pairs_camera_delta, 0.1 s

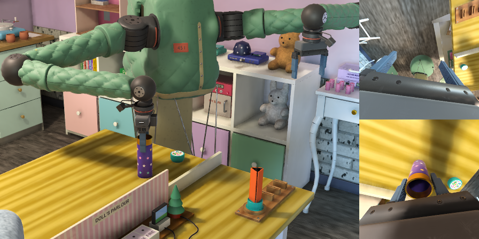R -123 89 1868, 0 93 36, 8 -36 93, 58. L 469 -169 1945, -1 93 36, -92 13 -37, 110. Base. Camera 873, 1 -93 -36

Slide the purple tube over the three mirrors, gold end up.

R: position x=+1 y=+1 z=+0 grip=-3 | L: position x=+0 y=+0 z=+0 rotation rx=-0.1 ry=+0.0 rz=+0.0 | base forward=+0 left=+0 turn_left=+0.0
